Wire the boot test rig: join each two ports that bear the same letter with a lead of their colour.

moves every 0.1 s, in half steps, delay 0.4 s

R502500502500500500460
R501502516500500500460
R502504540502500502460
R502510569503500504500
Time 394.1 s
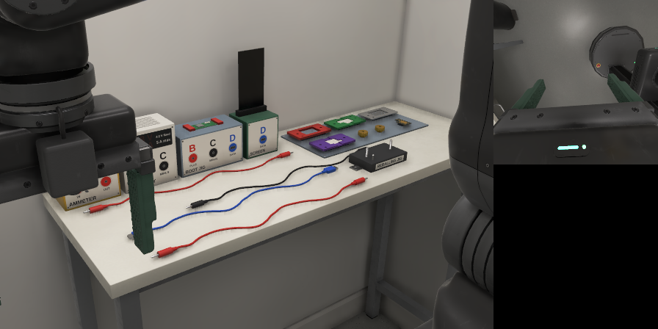C524 R464562338500600500583500556110e549473360

R501514594505500505460
R501518612507500505460
R503518622509500506460
R502518628511500506500
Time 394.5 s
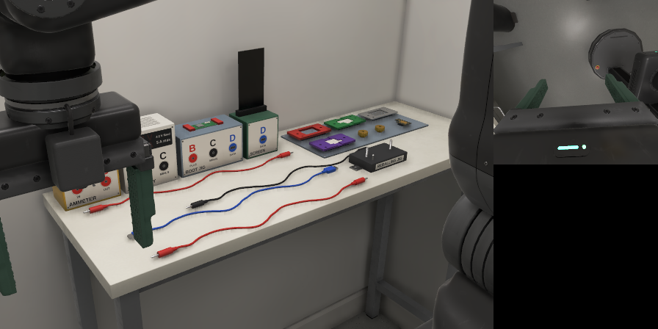C524 R464563344499600501583500556091e550473361

R502520628511498506500
R502520628512498508500
R502520628512500508500
R502520628512500508500
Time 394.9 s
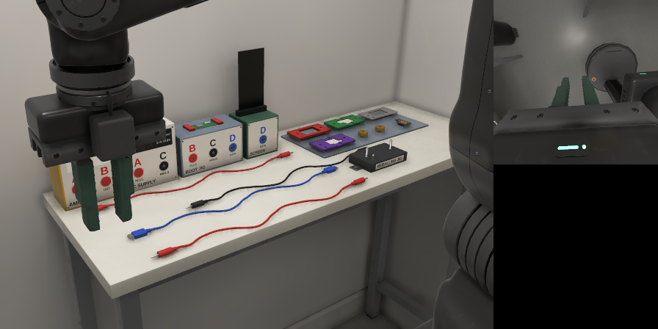C524 R464567369495600506583500556022e552472366

R502520628514500509500
R502520628514500509500
R502520628512500508500
R502520628512500508500
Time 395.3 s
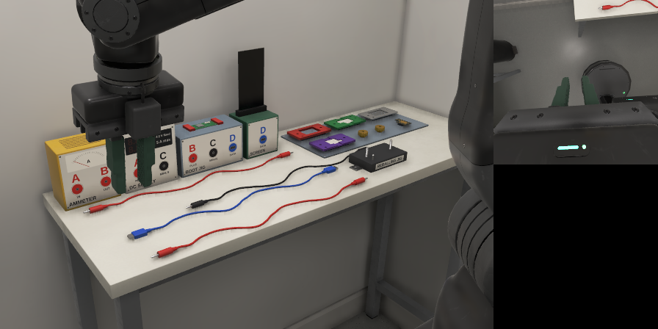C524 R464572397490599514582500557022e551472371

R502520628514500507500
R502520628512500508500
R500520629512500508500
R499518625512500508500
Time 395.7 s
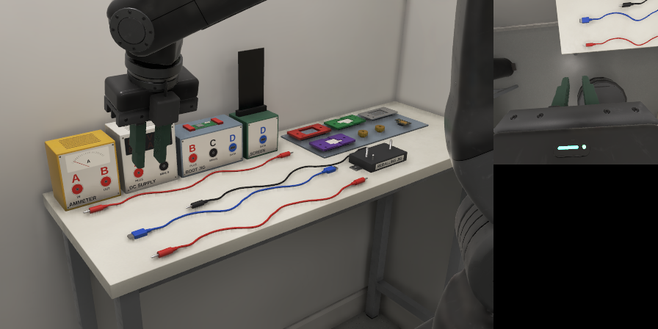C524 R465576425484596522582500557022e546473377

R500518620509500506500
R501516606507500505500
R501512585507500503500
R501506553505500503500
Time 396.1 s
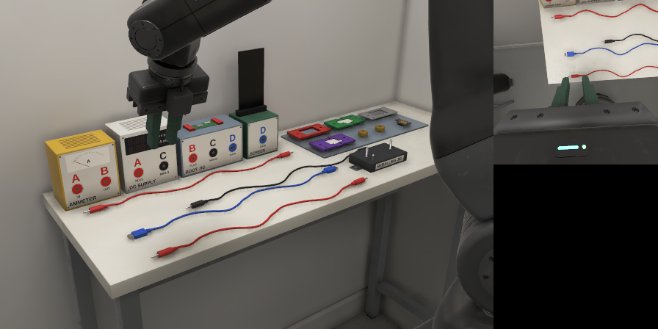C524 R465581453479593530582500557022e539476386

R502500520
R502498502
hold
R500500500500500500540
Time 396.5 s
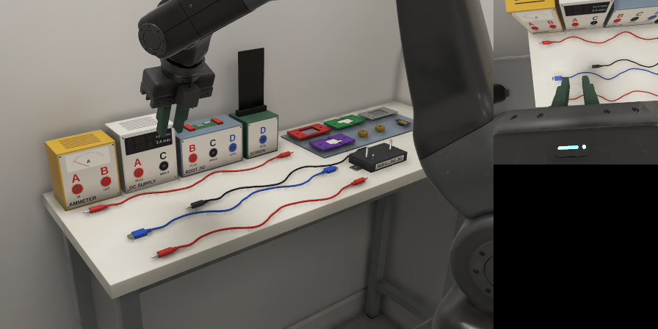C524 R465585474476591534582500558022e532481398

R492508502500490500540
R476524503502476500540
R462536506502464500540
R457542507500452500521
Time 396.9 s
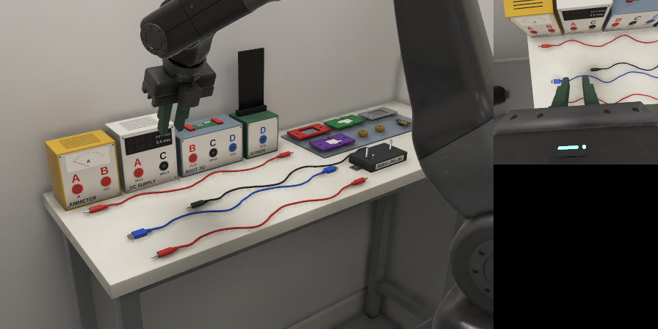C524 R464585476476591534582500558022e532482399

R458542507500446500500
R460538506500444500500
R462536504500444500500
R462536506500444500500
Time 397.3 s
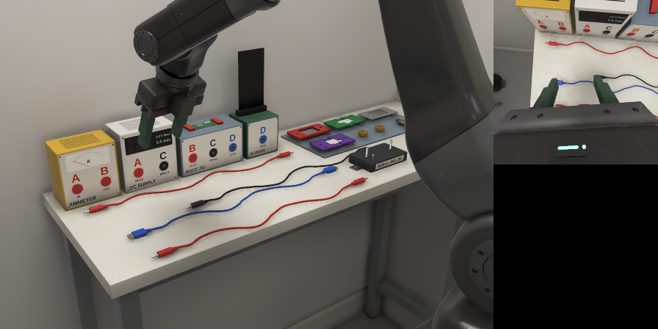C524 R458591477469591529568500574070e528484402

R462536506500444500500
R464534505500444500500
R464534505500444502500
R462536506500444502500
